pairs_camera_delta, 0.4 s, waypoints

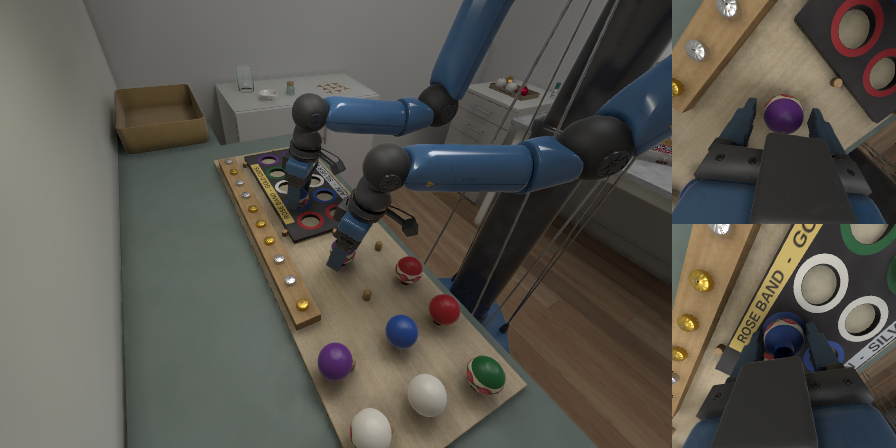R -96 -69 774, -19 71 68, 29 -62 73, 61. L 16 55 635, -28 64 72, 45 -57 69, 75. Base. Camera 511, 7 -75 -66

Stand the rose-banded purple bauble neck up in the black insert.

R: rotation rx=+0.0 ry=-0.1 rz=+0.1 grip=+14 | L: position x=+0 y=+0 z=+0 grip=-31 | base forward=+0 left=+0 turn_left=+0.0
